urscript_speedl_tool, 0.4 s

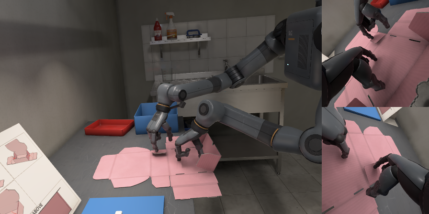R -24 426 1039, 18 98 13, -79 22 -58, 47, tips 17 3 123, 27 89 125, 6 44 75, -13 40 66. L 77 446 913, 8 100 -1, 94 -8 -33, 50, tips 17 -1 124, 28 -92 125, 6 -44 75, -13 -41 67. Base. Camera 469, -2 25 97, 100 7 0

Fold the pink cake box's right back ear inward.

speedl(in_tool([-0.024, -0.044, -0.054, 0.09, 0.15, 0.58]), a=5) # right
rq_move(132) # right
set_thumb([0.000, 0.000, 0.000]) # right
set_index([0.000, 0.000, 0.000]) # right
set_middle([0.000, 0.000, 0.000]) # right
set_ring([0.000, 0.000, 0.000]) # right
speedl(in_tool([0.000, 0.000, 0.000, 0.00, 0.00, 0.00]), a=5) # left
rq_move(124) # left
set_thumb([0.000, 0.000, 0.000]) # left
set_index([0.000, 0.000, 0.000]) # left
set_middle([0.000, 0.000, 0.000]) # left
set_ring([0.000, 0.000, 0.000]) # left
set_base([0.000, 0.000, 0.000])
